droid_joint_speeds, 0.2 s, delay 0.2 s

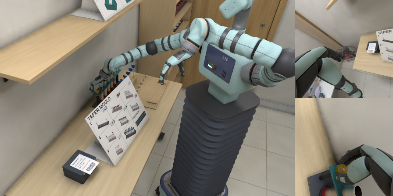R joints 27 56 -27 72 61 -58 45, 534 -476 125, -1 1 -100, 96 -27 -1, 20, tips 8 22 104, 21 52 104, 5 57 105. L joints 123 64 -86 109 122 -96 101, 439 115 551, 0 0 -100, -100 0 0, 81, tips 13 10 103, 18 -89 104, 3 -90 105. Torso joints 430. Base. Camera 949 742 1067, -43 -67 -61, -86 51 5

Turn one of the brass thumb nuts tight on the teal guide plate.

[0.04, -0.15, 0.07, 0.05, -0.30, -0.53, 0.91, 0.94, 0.007, -0.007, 0.005, -0.002, 0.005, 0.000, 0.000, 0.000, 0.000, 0.00, 0.01, 0.00, 0.00, 0.00, 0.00, -0.01, 0.00, 0.000, 0.000, 0.000, 0.000, 0.000, 0.000, 0.000, 0.000, 0.000, 0.000, 0.000, 0.000, 0.00]
